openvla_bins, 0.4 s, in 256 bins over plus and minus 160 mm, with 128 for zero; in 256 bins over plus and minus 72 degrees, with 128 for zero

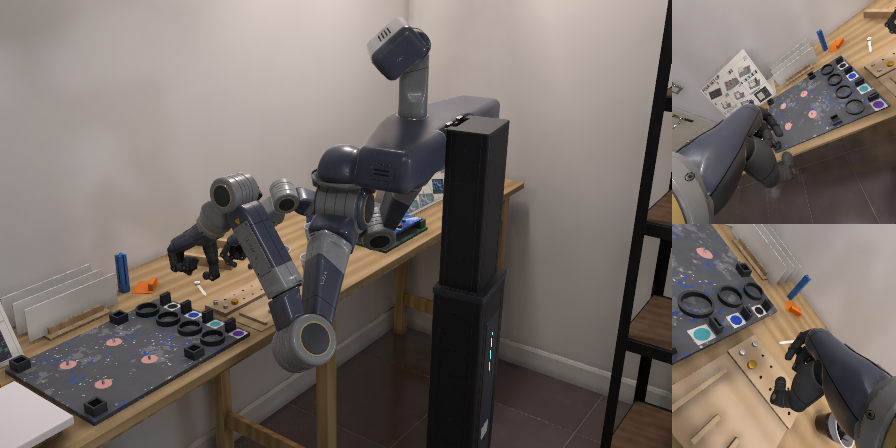R -241 117 1993, 0 93 37, -96 -10 25, 17, tips 17 24 107, 17 70 108, 6 43 74, -10 40 66, -21 39 60. L -277 110 1533, 0 93 37, 88 17 -45, 15, tips 17 -26 107, 17 -68 108, 6 -44 74, -10 -40 66, -21 -39 60. Base. Camera 934, 0 -93 -36

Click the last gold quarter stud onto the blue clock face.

112 174 126 128 128 128 47 128 128 128 128 128 128 128 128 128 128 128 128 128 128 128 128 128 128 128 128 128 40 128 128 128 128 128 128 128 128 128 128 128 128 128 128 128 128 128 128
